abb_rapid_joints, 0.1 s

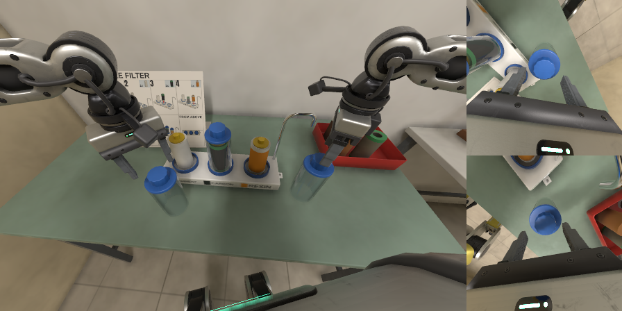R joints 124 77 -117 127 -80 91 0, 330 -305 209, 0 0 -100, 75 -66 -1, 70. L joints 103 40 -96 116 -80 88 -79, 376 121 211, 0 0 -100, -42 91 0, 70. Torso joints 418. Base. Head -12 48. Camera 117 -16 490, 66 -14 -74, -21 -98 0
T_ROB_R: MoveAbsJ [123.6,76.9,-116.5,127.0,-80.2,90.7,-0.1], vmax, fine, tool0;
T_ROB_R: g_MoveTo 70.0;
T_ROB_L: MoveAbsJ [103.2,39.5,-95.7,116.2,-79.8,87.8,-79.3], vmax, fine, tool0;
T_ROB_L: g_MoveTo 70.2;
Set_torso [418.3];
Set_base [0.0,0.0,0.0];
Set_head [-12.0,47.9];

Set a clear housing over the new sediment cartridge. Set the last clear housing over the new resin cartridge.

T_ROB_R: MoveAbsJ [123.1,77.0,-116.7,127.1,-80.7,90.2,-0.1], vmax, fine, tool0;
T_ROB_L: MoveAbsJ [102.7,39.6,-96.0,116.5,-80.4,87.4,-79.1], vmax, fine, tool0;
